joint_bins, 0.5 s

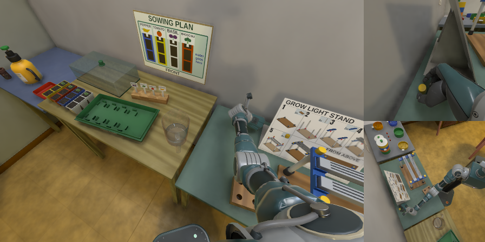R joints 32 18 16 43 -46 -66 139, 553 -577 27, 45 -42 -79, -68 -73 0, 20, tips 15 23 124, 15 71 125, 6 44 74, -10 40 66, -21 39 60. Torso joints 783. Base. Head -15 52. Camera 127 -24 737, 59 -16 -79, -26 -97 0

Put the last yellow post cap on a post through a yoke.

131 129 127 118 126 133 134 34 128 130 128 128 127 128 128 128 128 127 128 129 128 128 128 128 128 128 128 128 128
